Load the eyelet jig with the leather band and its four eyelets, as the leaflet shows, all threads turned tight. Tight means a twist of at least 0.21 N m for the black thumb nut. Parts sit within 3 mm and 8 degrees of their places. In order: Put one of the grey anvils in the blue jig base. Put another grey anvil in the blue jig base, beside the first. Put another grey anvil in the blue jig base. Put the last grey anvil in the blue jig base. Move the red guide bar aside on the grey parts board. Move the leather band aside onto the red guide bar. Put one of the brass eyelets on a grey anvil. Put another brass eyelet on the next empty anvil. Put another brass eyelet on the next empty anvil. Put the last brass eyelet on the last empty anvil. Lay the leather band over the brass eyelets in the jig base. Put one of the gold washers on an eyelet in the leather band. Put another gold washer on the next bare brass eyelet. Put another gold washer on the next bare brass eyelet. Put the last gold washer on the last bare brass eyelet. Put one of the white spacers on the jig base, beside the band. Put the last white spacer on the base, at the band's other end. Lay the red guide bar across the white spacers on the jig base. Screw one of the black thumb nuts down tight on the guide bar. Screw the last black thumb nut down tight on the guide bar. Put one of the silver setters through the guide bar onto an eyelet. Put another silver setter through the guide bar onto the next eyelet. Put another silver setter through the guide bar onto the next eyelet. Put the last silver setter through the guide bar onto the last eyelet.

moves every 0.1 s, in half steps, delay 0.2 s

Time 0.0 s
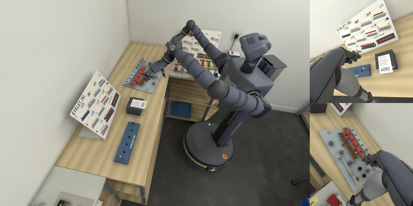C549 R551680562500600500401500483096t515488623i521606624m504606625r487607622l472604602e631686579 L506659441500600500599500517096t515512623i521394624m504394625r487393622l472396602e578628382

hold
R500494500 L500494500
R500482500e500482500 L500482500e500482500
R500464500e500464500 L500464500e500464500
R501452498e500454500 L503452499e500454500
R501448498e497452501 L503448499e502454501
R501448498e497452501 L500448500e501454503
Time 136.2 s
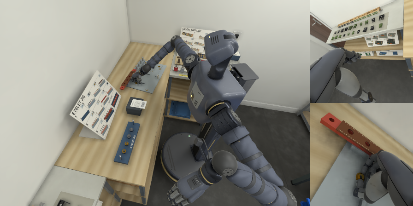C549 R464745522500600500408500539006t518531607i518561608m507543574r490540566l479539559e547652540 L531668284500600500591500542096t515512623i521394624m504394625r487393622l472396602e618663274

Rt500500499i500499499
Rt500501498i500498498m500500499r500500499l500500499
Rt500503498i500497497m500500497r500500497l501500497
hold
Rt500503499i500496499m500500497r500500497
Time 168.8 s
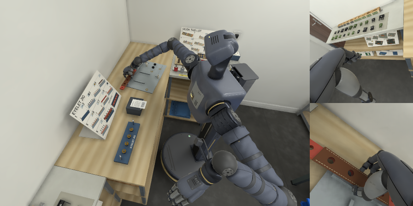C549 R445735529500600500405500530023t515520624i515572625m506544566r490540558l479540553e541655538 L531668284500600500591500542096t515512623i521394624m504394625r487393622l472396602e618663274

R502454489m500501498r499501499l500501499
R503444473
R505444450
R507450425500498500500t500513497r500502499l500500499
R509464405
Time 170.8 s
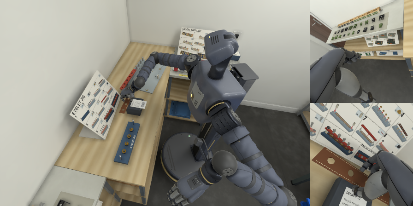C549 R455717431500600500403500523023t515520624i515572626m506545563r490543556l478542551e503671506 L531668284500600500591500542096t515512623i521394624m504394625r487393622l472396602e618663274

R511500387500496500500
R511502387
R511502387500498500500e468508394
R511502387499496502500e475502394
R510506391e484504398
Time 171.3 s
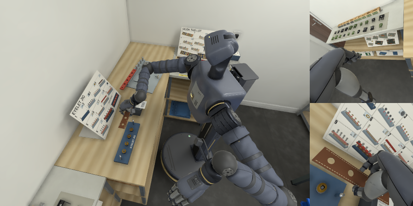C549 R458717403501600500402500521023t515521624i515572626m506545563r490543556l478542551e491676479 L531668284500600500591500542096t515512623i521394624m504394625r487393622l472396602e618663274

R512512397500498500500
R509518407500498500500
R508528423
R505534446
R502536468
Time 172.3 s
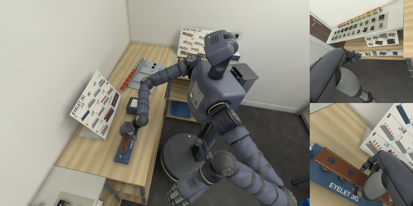C549 R461727373500600500402500519023t515521624i515572626m506545563r490543556l478542551e491681449 L531668284500600500591500542096t515512623i521394624m504394625r487393622l472396602e618663274

R500510500
R498526499501500503500e502504497
R498532499
R500528500501500503500
R502520501
R500510500
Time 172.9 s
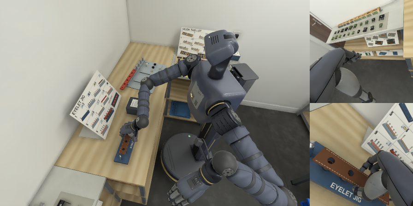C549 R461733372498600500402498518023t515521624i515572626m506545563r490543556l478542551e492682449 L531668284500600500591500542096t515512623i521394624m504394625r487393622l472396602e618663274

R500502500
hold
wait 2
R501502503
R501504503
R500504500501500498500
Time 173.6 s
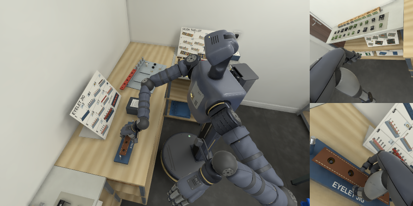C549 R461734373498600501402498519023t515521624i515572626m506545563r490543556l478542551e493683449 L531668284500600500591500542096t515512623i521394624m504394625r487393622l472396602e618663274

R500504500
R500502500
hold
hold
R497500501
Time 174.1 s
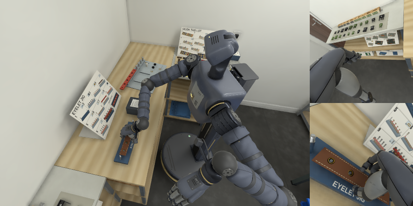C549 R461735373499600501402499519023t515521624i515572626m506545563r490543556l478542551e493683449 L531668284500600500591500542096t515512623i521394624m504394625r487393622l472396602e618663274

R494500501
hold
R499498497
R502500497
R506500499
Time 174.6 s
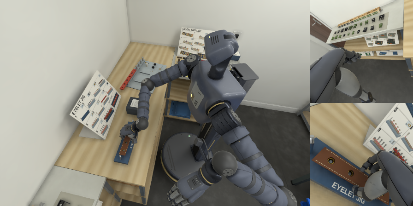C549 R460735372499600501402499519023t515520624i515572626m506545563r490543556l478542551e493683448 L531668284500600500591500542096t515512623i521394624m504394625r487393622l472396602e618663274

R506500502
hold
R501500506
hold
R498500503
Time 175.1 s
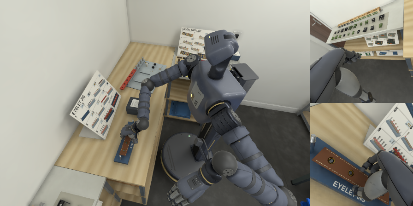C549 R461735373499600501402499519023t515521624i515572626m506545563r490543556l478542551e493684449 L531668284500600500591500542096t515512623i521394624m504394625r487393622l472396602e618663274

R496500502
R494500501
R497498498
hold
R504498498
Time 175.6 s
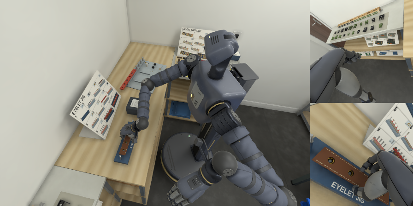C549 R460735373499600501402499519023t515521624i515572626m506545563r490543556l478542551e493683449 L531668284500600500591500542096t515512623i521394624m504394625r487393622l472396602e618663274

hold
Rt500512498i502487497
hold
hold
R497500501
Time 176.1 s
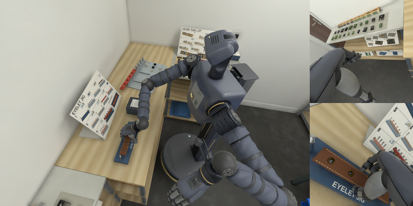C549 R460735373499600501402499519023t514520624i515572625m506545563r490543556l478542551e493684449 L531668284500600500591500542096t515512623i521394624m504394625r487393622l472396602e618663274

R494500501
R497500498
R499500497
R504500498
R506500499
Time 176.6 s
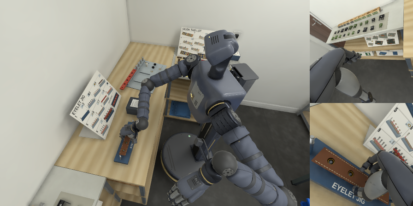C549 R460735372499600501402499519023t514520624i515572625m506545563r490543556l478542551e493683448 L531668284500600500591500542096t515512623i521394624m504394625r487393622l472396602e618663274

R506500502
R505500503
R503500507
R501500506t502513498
R497500505
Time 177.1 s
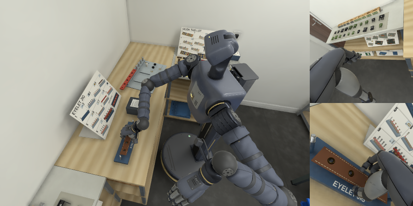C549 R461735373499600501402499519023t514520624i515572625m506545563r490543556l478542551e493684449 L531668284500600500591500542096t515512623i521394624m504394625r487393622l472396602e618663274

R493500503
R493498500
R495498497
R501500496
R504500498
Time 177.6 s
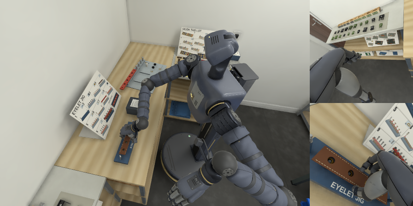C549 R460735373499600501402499519023t515520624i515572625m506545563r490543556l478542551e493684449 L531668284500600500591500542096t515512623i521394624m504394625r487393622l472396602e618663274

R504500501
hold
hold
hold
R500502500
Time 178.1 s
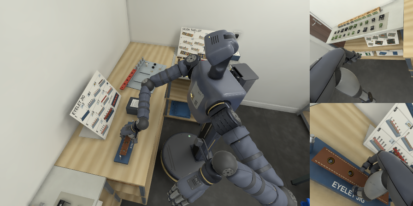C549 R460735373499600501402499519023t515520624i515572625m506545563r490543556l478542551e493684449 L531668284500600500591500542096t515512623i521394624m504394625r487393622l472396602e618663274

R500504500
R500504500
R500504500
R500504500
R500504500
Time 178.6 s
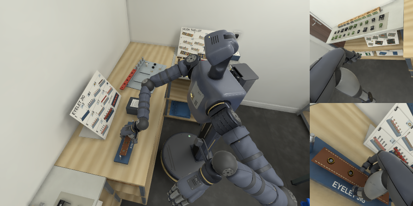C549 R460736373499600501402499519023t515520624i515572625m506545563r490543556l478542551e493684449 L531668284500600500591500542096t515512623i521394624m504394625r487393622l472396602e618663274

hold
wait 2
Rt501507499i501494499
Rt501500500i500499500
Rt500498500i500501500
Rt500497500i500503500
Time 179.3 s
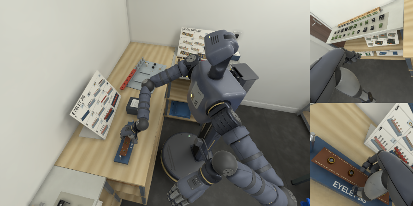C549 R460737373499600501402499519024t515519624i515572625m506545563r490543556l478542551e493684449 L531668284500600500591500542096t515512623i521394624m504394625r487393622l472396602e618663274

Rt500497500i500504500
Rt500495500i500506500m500499503r500499502l500499501
Rt500496500i500505500m500500506r500498505l501498505
Rt500498500m500498507r500499504l500499504
Rm500500506r500498506l501498504
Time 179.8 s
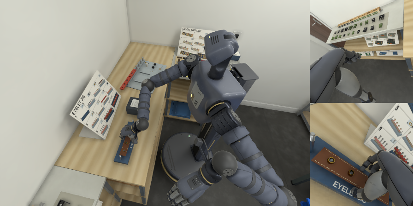C549 R460736373499600501402499519033t515514624i515579625m506544566r490542558l478540552e493684449 L531668284500600500591500542096t515512623i521394624m504394625r487393622l472396602e618663274

Rm500500505r500499505l501499504
Rl501499504
Rm500500502r500500502
Rm500500501r500500502
Rl500500501
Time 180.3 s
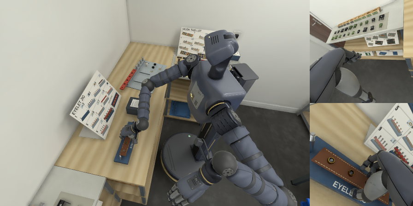C549 R460736373499600501402499519033t515513624i515580625m506544574r490541566l479539559e493684449 L531668284500600500591500542096t515512623i521394624m504394625r487393622l472396602e618663274

R502498501
R502496501
R500484500e493488500
R500468500e490480501
R500450500e489476502
R500436500e488472499
R500430500e487468498
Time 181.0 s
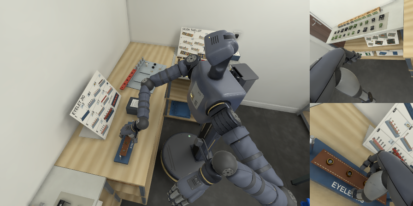C549 R460732373499600501402498519033t515513624i515580625m506544574r490541566l479539560e492681449 L531668284500600500591500542096t515512623i521394624m504394625r487393622l472396602e618663274

R500434500
R500452500
R500476500
hold
hold
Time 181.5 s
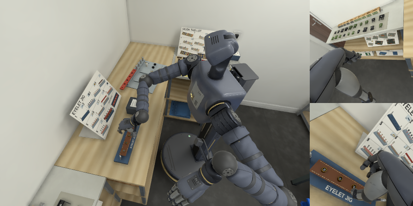C549 R460716373499600501402498519033t515513624i515580625m506544574r490541566l479539560e489675449 L531668284500600500591500542096t515512623i521394624m504394625r487393622l472396602e618663274

hold
Rt500499500i500502500
Rt500494501i500508501
Rt500485501i500517500
Rt500479499i500520499
Rt500481498i500517498
hold
